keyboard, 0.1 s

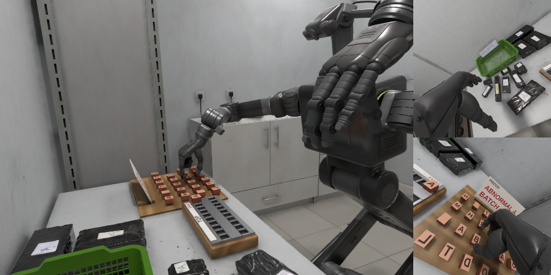R -75 347 973, 0 100 0, -92 0 -39, 23, tips 15 21 124, 15 73 125, 7 43 74, -10 40 66, -22 39 59. L 186 78 365, 0 100 0, 92 0 38, 96, tips 15 12 123, 21 -106 124, 4 -106 125, -13 -107 122, -28 -104 102. Base. Camera 415, -1 21 98, 100 5 0

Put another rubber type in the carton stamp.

R> f1
